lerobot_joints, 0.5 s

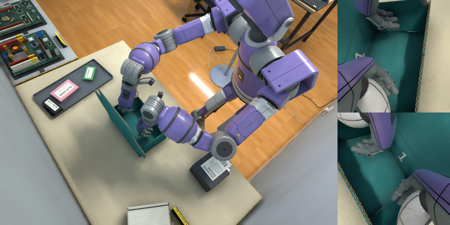R joints 82 15 -51 78 48 -97 0, 547 -64 81, -27 -35 -90, 67 60 -44, 57, tips 15 11 125, 21 83 126, 4 82 125, -12 87 121. L joints 78 23 -53 87 53 -102 19, 494 93 60, -47 25 -85, -75 40 53, 55, tips 14 1 124, 21 -66 123, 5 -73 124, -13 -81 122. Torso joints 454. Base. Camera 667 467 960, -26 -42 -87, -93 35 10
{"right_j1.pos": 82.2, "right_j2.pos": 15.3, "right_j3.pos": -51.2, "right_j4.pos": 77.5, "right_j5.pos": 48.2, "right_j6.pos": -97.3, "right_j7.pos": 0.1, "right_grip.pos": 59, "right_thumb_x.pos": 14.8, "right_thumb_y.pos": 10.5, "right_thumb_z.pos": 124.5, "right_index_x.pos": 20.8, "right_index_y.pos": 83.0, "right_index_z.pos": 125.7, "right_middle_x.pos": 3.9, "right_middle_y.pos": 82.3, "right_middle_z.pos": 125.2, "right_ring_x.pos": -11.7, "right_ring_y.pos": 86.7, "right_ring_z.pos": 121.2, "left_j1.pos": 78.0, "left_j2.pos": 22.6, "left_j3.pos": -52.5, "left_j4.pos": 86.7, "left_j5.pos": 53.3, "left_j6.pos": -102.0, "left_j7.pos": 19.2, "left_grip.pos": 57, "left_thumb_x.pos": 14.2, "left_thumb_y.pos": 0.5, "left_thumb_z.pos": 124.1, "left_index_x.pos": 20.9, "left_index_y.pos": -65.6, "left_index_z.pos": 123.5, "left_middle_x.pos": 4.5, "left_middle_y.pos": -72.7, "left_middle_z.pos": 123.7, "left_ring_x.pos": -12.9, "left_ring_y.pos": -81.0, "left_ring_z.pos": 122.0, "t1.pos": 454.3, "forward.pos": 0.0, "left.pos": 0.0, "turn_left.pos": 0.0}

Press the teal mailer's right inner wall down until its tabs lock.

{"right_j1.pos": 84.8, "right_j2.pos": 12.9, "right_j3.pos": -51.6, "right_j4.pos": 70.2, "right_j5.pos": 50.4, "right_j6.pos": -97.4, "right_j7.pos": -6.3, "right_grip.pos": 32, "right_thumb_x.pos": 15.5, "right_thumb_y.pos": 23.1, "right_thumb_z.pos": 123.0, "right_index_x.pos": 20.8, "right_index_y.pos": 73.9, "right_index_z.pos": 124.6, "right_middle_x.pos": 3.9, "right_middle_y.pos": 76.0, "right_middle_z.pos": 124.2, "right_ring_x.pos": -12.6, "right_ring_y.pos": 80.2, "right_ring_z.pos": 121.2, "left_j1.pos": 76.4, "left_j2.pos": 23.5, "left_j3.pos": -52.3, "left_j4.pos": 87.5, "left_j5.pos": 52.5, "left_j6.pos": -99.0, "left_j7.pos": 18.5, "left_grip.pos": 42, "left_thumb_x.pos": 16.1, "left_thumb_y.pos": -36.2, "left_thumb_z.pos": 120.1, "left_index_x.pos": 20.9, "left_index_y.pos": -67.1, "left_index_z.pos": 123.8, "left_middle_x.pos": 4.6, "left_middle_y.pos": -73.5, "left_middle_z.pos": 123.7, "left_ring_x.pos": -12.8, "left_ring_y.pos": -81.2, "left_ring_z.pos": 122.0, "t1.pos": 453.7, "forward.pos": 0.0, "left.pos": 0.0, "turn_left.pos": 0.0}
